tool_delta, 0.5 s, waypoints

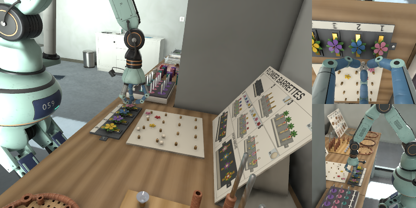R -68 321 716, 1 100 -1, 65 0 76, 18, tips 0 -18 132, 14 8 132, -15 9 133. Base. Camera 383, 3 41 91, 100 -8 0

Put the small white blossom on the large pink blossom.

R552526516499501470486t500502499i497499498m504497497 B499500500
